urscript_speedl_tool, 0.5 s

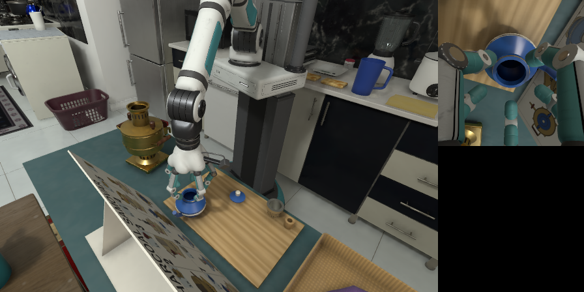R -66 474 468, 0 100 0, -97 0 -24, 64, tips 0 -40 147, 38 -12 146, 23 32 147, -23 32 147, -38 -12 147. Base. Camera 1341, 2 57 82, 100 -3 0

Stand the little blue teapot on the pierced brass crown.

speedl(in_tool([-0.001, 0.000, 0.047, 0.00, -0.01, 0.00]), a=5)
rq_move(172)
set_thumb([0.000, 0.016, 0.001])
set_index([-0.011, 0.004, 0.002])
set_middle([-0.009, -0.014, 0.002])
set_ring([0.008, -0.010, 0.000])
set_little([0.016, 0.005, 0.001])
set_base([0.000, 0.000, 0.000])
